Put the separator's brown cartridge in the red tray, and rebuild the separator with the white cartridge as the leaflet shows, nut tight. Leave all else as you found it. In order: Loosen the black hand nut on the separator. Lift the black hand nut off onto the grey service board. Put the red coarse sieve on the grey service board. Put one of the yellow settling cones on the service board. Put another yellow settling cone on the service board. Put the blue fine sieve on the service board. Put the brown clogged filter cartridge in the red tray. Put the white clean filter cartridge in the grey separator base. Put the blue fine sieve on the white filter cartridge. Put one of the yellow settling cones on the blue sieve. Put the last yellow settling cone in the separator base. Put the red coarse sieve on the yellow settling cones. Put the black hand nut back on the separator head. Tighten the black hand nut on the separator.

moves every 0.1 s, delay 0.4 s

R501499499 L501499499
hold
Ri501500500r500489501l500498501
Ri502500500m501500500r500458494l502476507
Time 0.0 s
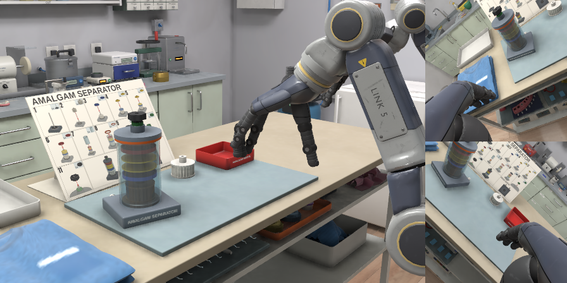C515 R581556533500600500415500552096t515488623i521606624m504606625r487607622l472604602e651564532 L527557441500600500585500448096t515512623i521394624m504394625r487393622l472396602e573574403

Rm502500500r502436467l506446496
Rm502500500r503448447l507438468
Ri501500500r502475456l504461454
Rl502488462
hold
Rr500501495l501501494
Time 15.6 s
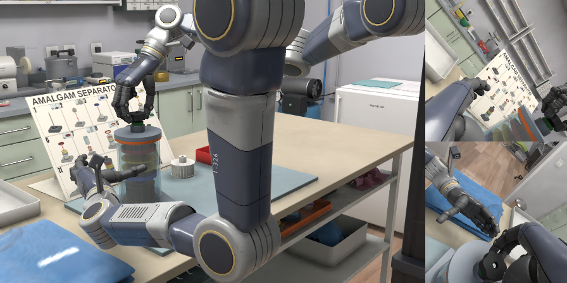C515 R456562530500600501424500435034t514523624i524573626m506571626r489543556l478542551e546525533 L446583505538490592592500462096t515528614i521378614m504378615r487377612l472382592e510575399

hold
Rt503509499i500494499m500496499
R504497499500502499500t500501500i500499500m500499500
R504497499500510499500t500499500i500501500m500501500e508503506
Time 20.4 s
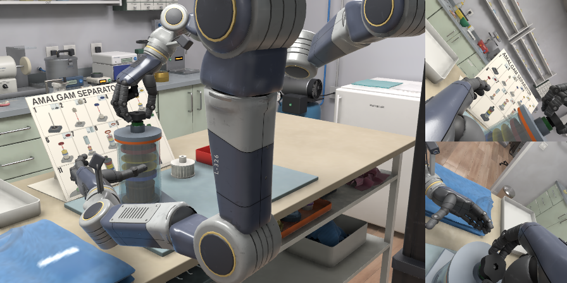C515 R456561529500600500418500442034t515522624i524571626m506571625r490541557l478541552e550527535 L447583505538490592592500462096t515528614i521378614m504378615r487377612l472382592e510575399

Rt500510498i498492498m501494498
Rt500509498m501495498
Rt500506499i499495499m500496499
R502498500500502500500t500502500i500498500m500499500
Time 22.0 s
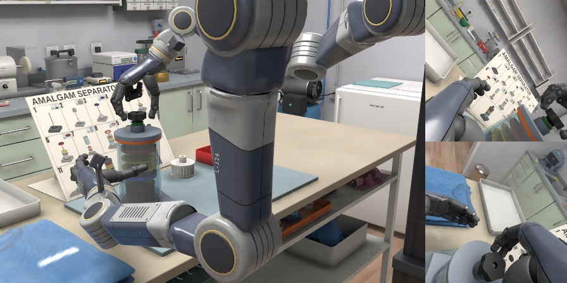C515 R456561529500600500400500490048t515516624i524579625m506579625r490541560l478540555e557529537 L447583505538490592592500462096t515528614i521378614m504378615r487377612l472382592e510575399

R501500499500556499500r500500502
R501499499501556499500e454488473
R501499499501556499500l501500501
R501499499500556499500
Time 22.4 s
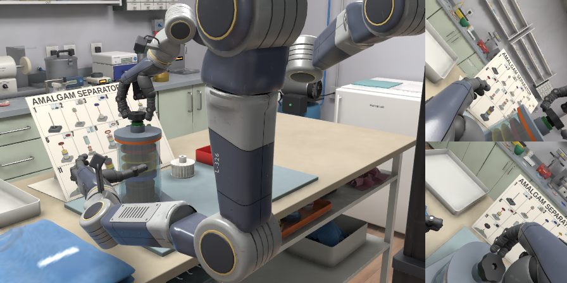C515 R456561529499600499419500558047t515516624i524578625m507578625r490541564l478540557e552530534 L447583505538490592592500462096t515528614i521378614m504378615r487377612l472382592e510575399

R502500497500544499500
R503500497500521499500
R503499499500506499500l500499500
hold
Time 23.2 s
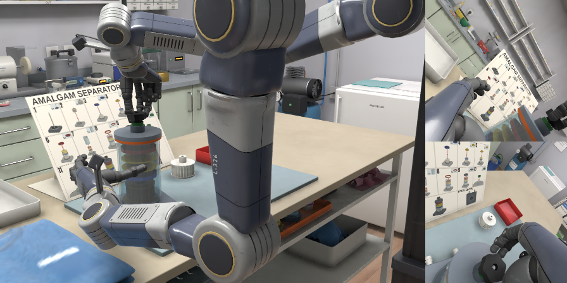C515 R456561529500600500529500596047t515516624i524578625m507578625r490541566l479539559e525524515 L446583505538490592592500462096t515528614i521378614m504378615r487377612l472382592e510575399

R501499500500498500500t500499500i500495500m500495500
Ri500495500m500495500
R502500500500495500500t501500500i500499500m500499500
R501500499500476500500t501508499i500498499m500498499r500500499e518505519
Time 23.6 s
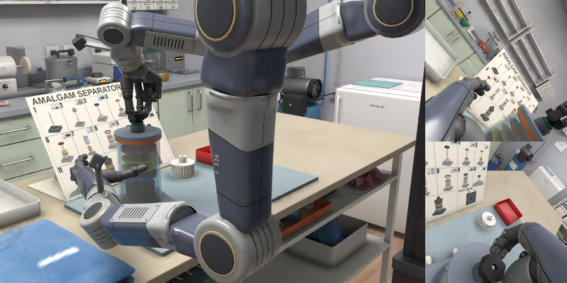C515 R456561529500600500527500596040t515519624i524574625m507575625r490541566l479539559e525524515 L447583505538490592592500462096t515528614i521378614m504378615r487377612l472382592e510575399

R501499499500455500500t501515498i499496499m499496498r500500497l501501498
R502499499499446500500t501516497i499492498m499493497
R502499500499445501500t500514497r500500497l501500497e544511531
R502499500500445501500t500514497i499489498m500491498r500500497l500500498
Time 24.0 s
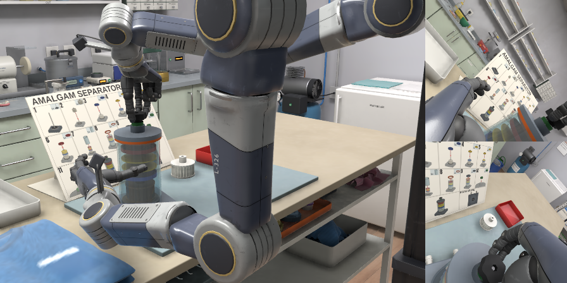C515 R456561529500600500523500597038t515518624i524571626m507571626r490541566l479539559e526524516 L447583505538490592592500462096t515528614i521378614m504378615r487377612l472382592e510575399

R502499499500445500500t499514497i499490498m500492498r500500497l500500498e539505521
R502499499500448500500r500500497l500500498
R502499499499450500500r500500497l500501498e524495514
R502499500499452500500
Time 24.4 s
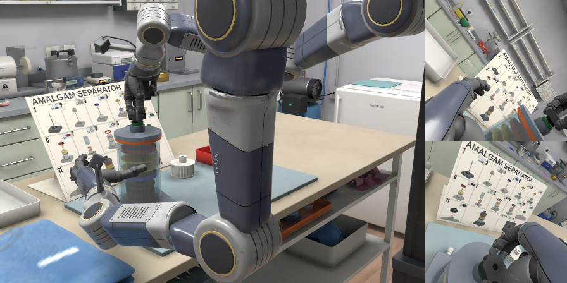C515 R456561529500600500451500587035t516521624i524572625m506571625r490541563l479539557e542529529 L447583505538490592592500462096t515528614i521378614m504378615r487377612l472382592e510575399

R502499500499454500500t499514497r500501497l500501498
R502499500499454500500
R502499500499453500500
R502499500499452500500r499501499l500501498
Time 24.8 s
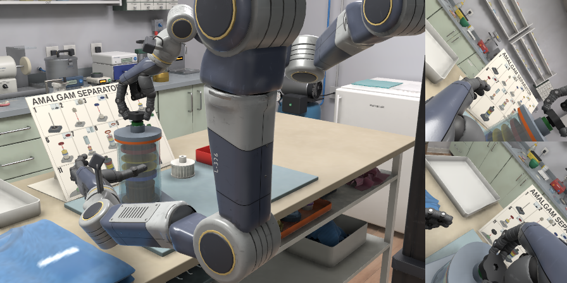C515 R456561529501600500404501527034t516522624i524572625m506571625r490540560l479540554e556529537 L447583505538490592592500462096t515528614i521378614m504378615r487377612l472382592e510575399

R502499500499455500500
R502499500500459500500
R502499500500465500500r500501499
R502499500499480499500
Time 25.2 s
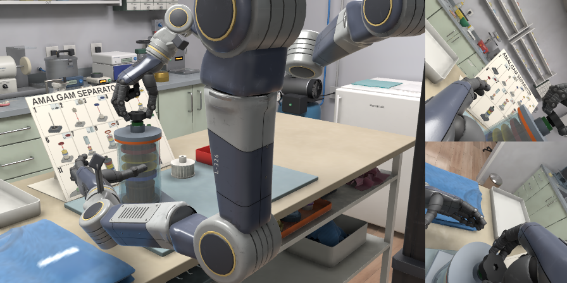C515 R456561529500600501409501458034t515522624i524572625m506571625r490541557l479541552e554527537 L447583505538490592592500462096t515528614i521378614m504378615r487377612l472382592e510575399

hold
hold
R502499500500502500500t499513498i499491498m501493498
R502499500500506500500t499506499i500496499m500497499e506500505
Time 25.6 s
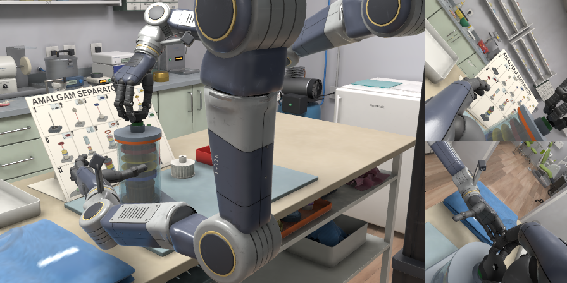C515 R456561529499600501450500413034t515522624i524572625m506571625r490542556l478542551e539519531 L447583505538490592592500462096t515528614i521378614m504378615r487377612l472382592e510575399

R502499500500520499500t500499500i500501500m499500500
R502499500500534499500t501498500i500502500m499501500
R502499500500541500500t501497500i499503500m500503500
R502499500500544501500t501496500i500504500m500504500
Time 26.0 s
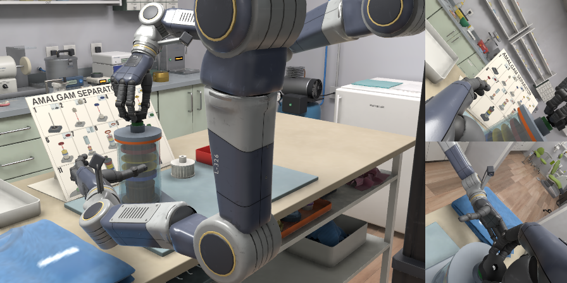C515 R456561529500600500454500411035t515522624i524571625m506571625r490543556l478542551e537518529 L447583505538490592592500462096t515528614i521378614m504378615r487377612l472382592e510575399

R502499499500546501500i500504500m500504500r500498502l500499501
R501499498500546500500i500503500m501503500r500498506l501498505
R500500497500546500500i500501500r500500505l500499504
R500500498500547500500r500499503l501499506
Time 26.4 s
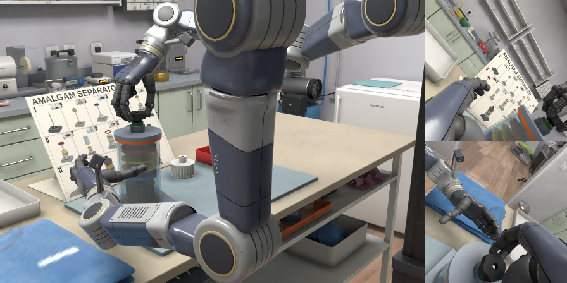C515 R456561529501600500426501432039t515520624i524574625m505573626r490543556l478542551e549524535 L447583505538490592592500462096t515528614i521378614m504378615r487377612l472382592e510575399

R500499499500548500500r500500502
R500499499500549500500r500500502l501499504
R501500498500552500500r500500502l500500502e468495486
R501500498500555500500r500500502
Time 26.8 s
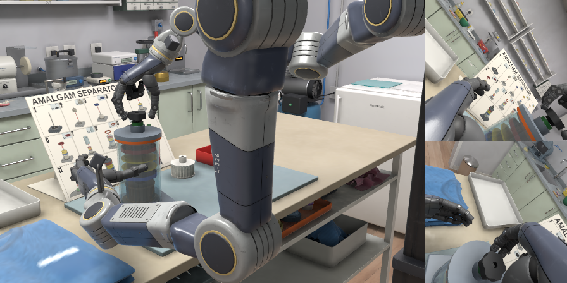C515 R457561529500600500400500503046t515516624i524578625m506578626r490541561l478540554e558529538 L447583505538490592592500462096t515528614i521378614m504378615r487377612l472382592e510575399

R500499499500556499500r500500502l500500501
R500499499500556499500r500500502e453488468
R501500499501556499500
R502500499501549499500
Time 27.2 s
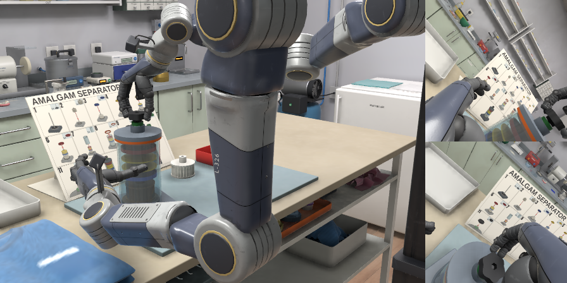C515 R456561529500600499428500569047t515516624i524578625m507578626r490541563l479539559e549529534 L447583505538490592592500462096t515528614i521378614m504378615r487377612l472382592e510575399

R503500497500528498500
R503499498500509499500
hold
hold
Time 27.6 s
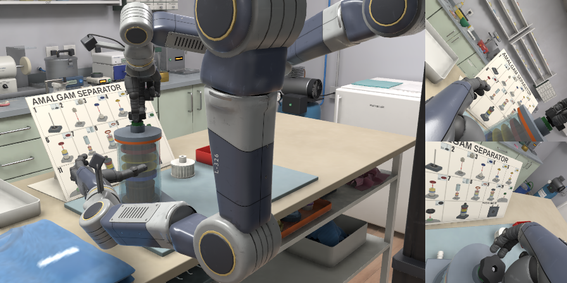C515 R456561529499600500503500600047t515516624i524578625m507578626r490541565l479539560e531525521 L447583505538490592592500462096t515528614i521378614m504378615r487377612l472382592e510575399

hold
Rt500501500i500498500m500498500
R501500499499499500500t500505500i500495500m500494500
R501499499499498500500i500495500
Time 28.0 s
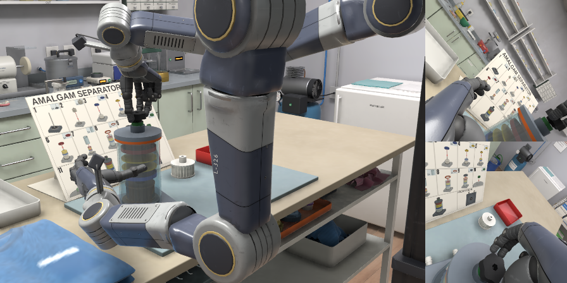C515 R456561529500600501528500596047t515516624i524578625m507578626r490541566l479539560e525523515 L447583505538490592592500462096t515528614i521378614m504378615r487377612l472382592e510575399

R502499500500498500500i500495500m500494500
Rt500504500i500495500m500494500
R502500500500495500500t500499500i500495500m500499500
R501500500500476500500t500501500i500499500m500498499e517504519
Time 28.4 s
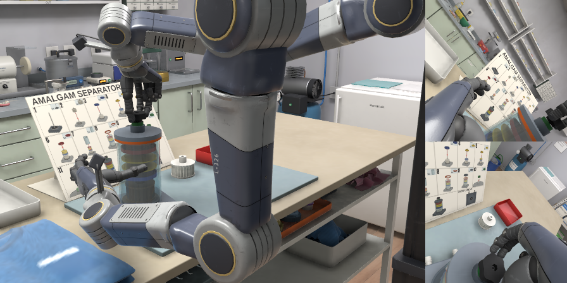C515 R456561529500600500528500596045t515516624i524577625m507577626r490541566l479539560e525523515 L447583505538490592592500462096t515528614i521378614m504378615r487377612l472382592e510575399

R501500500500456500500t500508499i499497499m500496498r500500499l500500499
R502499499500446500500t500514498i499494499m500493498r500500497l501500497
R502499499500444500500t500517496i499492498m500492497e544510531
R502499499499444500500r500500497
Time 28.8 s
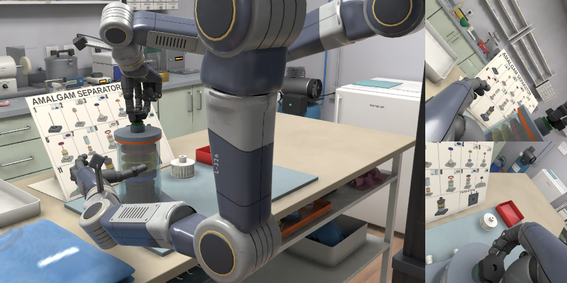C515 R456561529500600500525500597037t516519624i524571626m507571626r490541566l479539560e526523516 L447583505538490592592500462096t515528614i521378614m504378615r487377612l472382592e510575399

R502499499499445500500t499516497i499491498m500491498r500500497l501500497e540506521
R501498499499448501500i499490498e531501516
R502498499499451501500r500500497e524495513
R502499499500453501500m499490497r500501497l500500498
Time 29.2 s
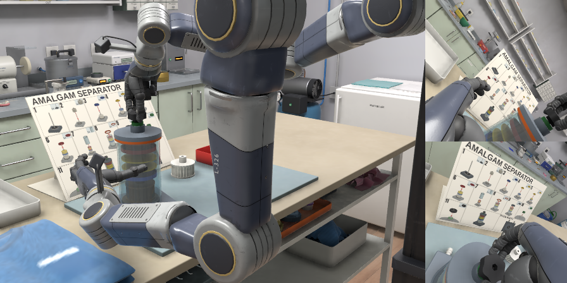C515 R456561529500600500451500587035t517521624i524571626m506570625r490541563l479539557e542527530 L447583505538490592592500462096t515528614i521378614m504378615r487377612l472382592e510575399

R502499499500455500500
R502499499499455500500
R502499500499454500500r499501498l500501498
R502499500499454500500
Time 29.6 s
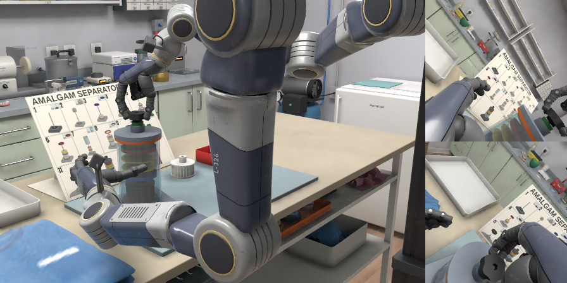C515 R456561529500600500404500527034t516522624i524571626m507571626r490540560l479539555e557528538 L447583505538490592592500462096t515528614i521378614m504378615r487377612l472382592e510575399

R502499500499456499500
R502499500500459499500
R502499500500463500500t499514497m501490497r500501499l500501499
R502498499499477500500
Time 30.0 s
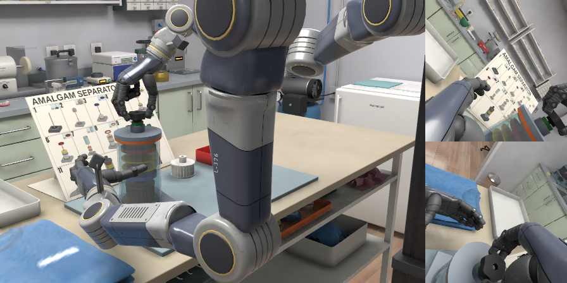C515 R456561529500600501408500460034t516522624i524571626m505571626r490541558l479539553e554526537 L447583505538490592592500462096t515528614i521378614m504378615r487377612l472382592e510575399

R502498499499491499500
hold
R503499500
R503499500500501500500t499511498i499493499m500493498
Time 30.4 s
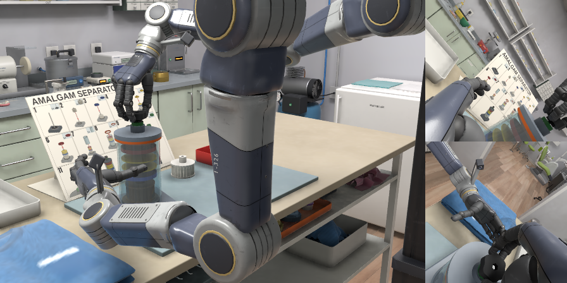C515 R456561529500600501443500418034t516522624i524571626m506571626r490542557l479540552e539519531 L447583505538490592592500462096t515528614i521378614m504378615r487377612l472382592e510575399

R503499500500503500500t500504499i499498499m500497499
R502499500500506499500t500499500i500501500m500501500e506499504
R502499500501520499500t501498500i500502500m500502500
R502499500501534500500t501497500i500503500m500503500
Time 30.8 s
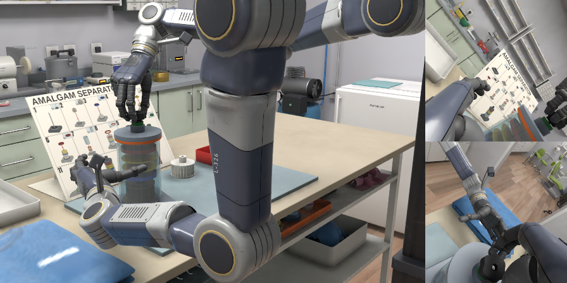C515 R456561529500600500456500410034t516522625i525571626m507571626r490543556l478541551e536517529 L447583505538490592592500462096t515528614i521378614m504378615r487377612l472382592e510575399

R503499500500541501500t501496500i500504500m500504500
R502499499499544501500t500496500i499505500m500506500r500500503l500500503
R501500498499545500500m500504499r500499504l500499503
R500500498499545500500i499501500m500502499r500498507l501498506
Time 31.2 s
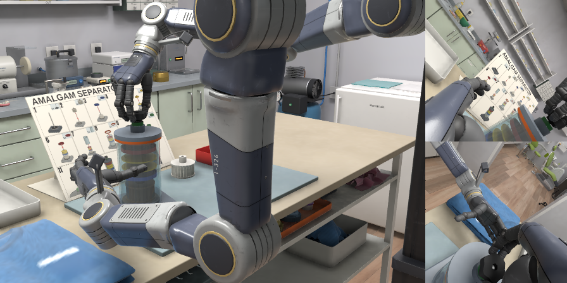C515 R456561529501600501443501418038t515520625i525573626m507573626r490543556l478541551e541519533 L447583505538490592592500462096t515528614i521378614m504378615r487377612l472382592e510575399

R500499498500545500500m500499500r500499504l500499504
R500499498500546500500m500499500r500500504l500500503
R501499499500547500500r500500502l500500502
R500499499500549500500r500500502
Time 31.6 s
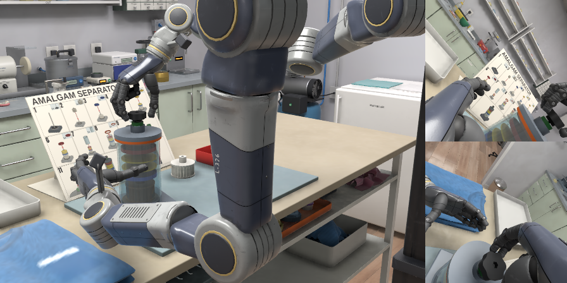C515 R457561529500600500405500468047t516516625i524578626m507579626r490542558l478541553e556527538 L447583505538490592592500462096t515528614i521378614m504378615r487377612l472382592e510575399

R500500498500552500500r500500502e468495486
R500500499500554499500r500500502l501500501
R500499500501556499500l501500501
R501499499501556499500r500499501e453490468
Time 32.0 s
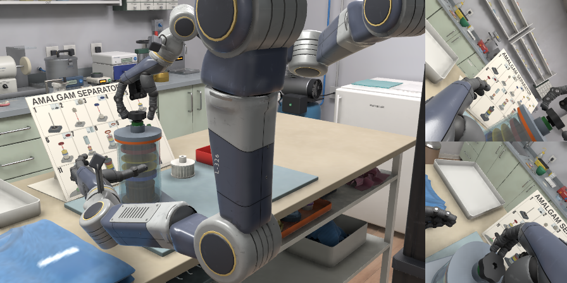C515 R457561529500600500407500536047t515516625i524578626m507578625r490541563l478540557e556528538 L447583505538490592592500462096t515528614i521378614m504378615r487377612l472382592e510575399

R501499498500556499500
R502499498500551499500
R503500497500531499500
R503500498
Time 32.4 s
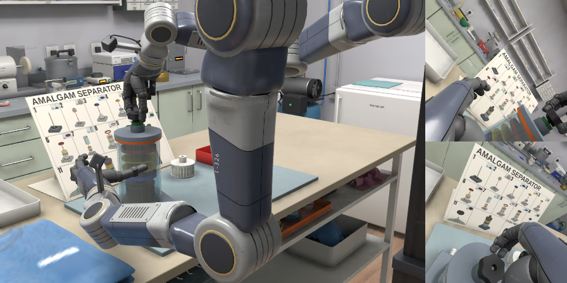C515 R456561529499600499451500587047t515516625i524578626m507578625r490541565l478539559e541526530 L447583505538490592592500462096t515528614i521378614m504378615r487377612l472382592e510575399

hold
hold
hold
Rt500501500i500498500m500499500
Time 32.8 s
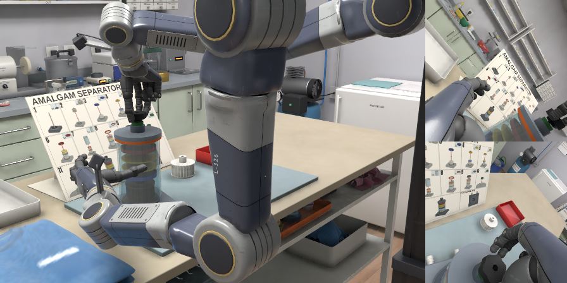C515 R456561529499600500527500596047t515516625i524578626m507578625r490540566l479539559e526522516 L446583505538490592592500462096t515528614i521378614m504378615r487377612l472382592e510575399

Rt500505500i500494500m500495500
R501499500500499500500
R501499500500498500500t499505500i500494500m500495500
Rt499505500i500494500m500495500
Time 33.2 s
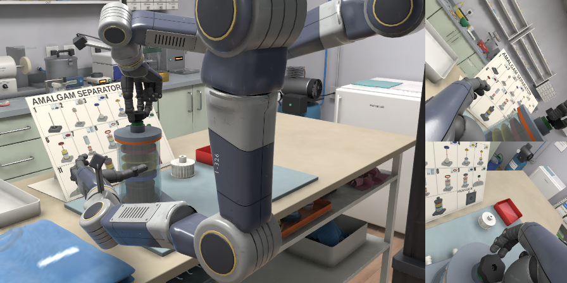C515 R456561529500600500528500596047t515516625i524578626m507578625r490540566l479539559e525521516 L447583505538490592592500462096t515528614i521378614m504378615r487377612l472382592e510575399

R502500500500499500500t500499500i500496500m500495500
R502500500500495500500t500502500m500499500
R501500499500475500500t500508499i499496499m500498499r500500499e517504519
R501500499500455500500t500516497i499493498m499496498r500500497l500500497
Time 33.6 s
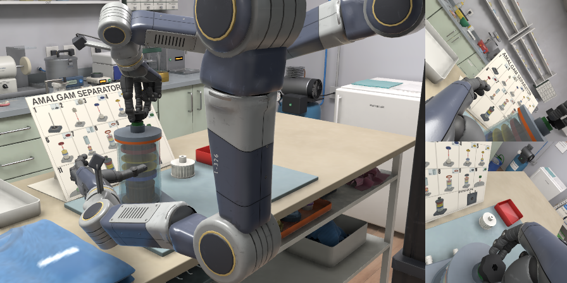C515 R456561529500600500527500596039t516519625i524573626m507574625r490540566l479539559e525521516 L447583505538490592592500462096t515528614i521378614m504378615r487377612l472382592e510575399

R502499500500446500500t500518496i499491498m499493498e542510535
R502499500500445500500i499491498r500500497l501500497
R502499500500445500500t500518496i499490498m500492498r500500497l501501498e544507527
R502499500499445500500t500517496l501501498
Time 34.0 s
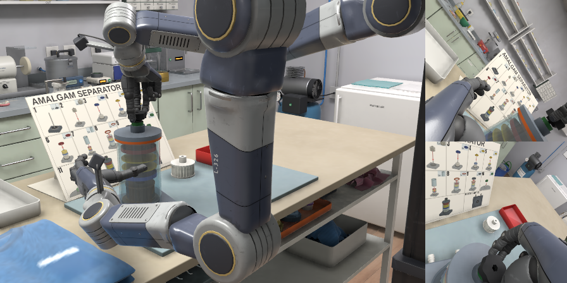C515 R456561529500600500510500599037t516519625i524571626m507571626r490540566l479539559e529522520 L446583505538490592592500462096t515528614i521378614m504378615r487377612l472382592e510575399

R502499500499449501500i499489497r500500497l500500498e533503516
R502499500499452501500t499517496r500500497l500500498e525496513
R502499500500454500500
R502499500500455500500r500501497l500501498
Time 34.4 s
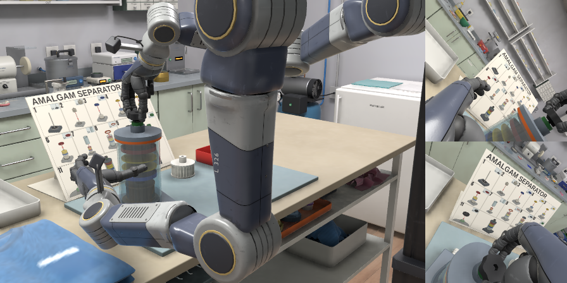C515 R456561529501600500434500575035t516521625i524571626m506571625r490540562l479540556e547526533 L447583505538490592592500462096t515528614i521378614m504378615r487377612l472382592e510575399

R502499500499456500500
R502499501499455500500
R502499501499454500500
R501499501499456500500r500501499l500501499
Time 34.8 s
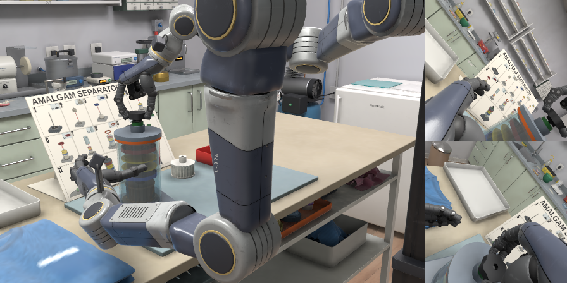C515 R456561529501600500402500519034t516522624i524571626m506571625r490540559l479540553e558526539 L447583505538490592592500462096t515528614i521378614m504378615r487377612l472382592e510575399

R501499501500458500500
R501499500500461500500
R502499500499475500500r499502499
hold
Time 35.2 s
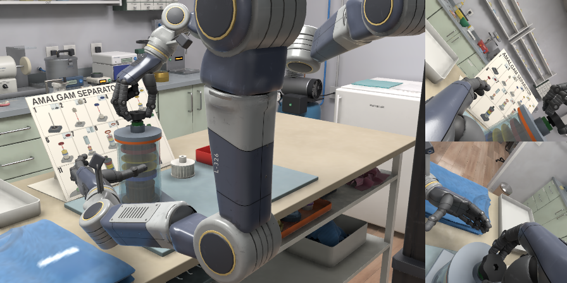C515 R456561529500600500416500446034t515522624i524571626m506571625r490541557l479541552e552524537 L447583505538490592592500462096t515528614i521378614m504378615r487377612l472382592e510575399

R502499500500499499500
hold
Rt500513497i499491498m500493498
R501499500500502499500t500505499i500497499m500497499
